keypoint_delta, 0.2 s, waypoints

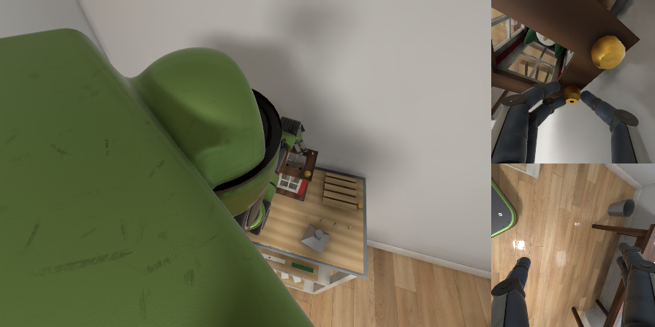R 405 887 -250, 43 90 2, 90 -43 3, 126, tips 0 -75 146, 12 74 147, -12 74 147. L 253 789 653, 47 88 4, -8 0 100, 25, tips 0 20 145, 12 -28 147, -12 -16 147. Base. Head 68 55. Camera 998, 0 82 58, 100 0 0

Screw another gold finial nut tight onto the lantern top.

R500500500i500500500m500500500 L500500500500500495499500505t500497500i500501500m500504500 B500500500
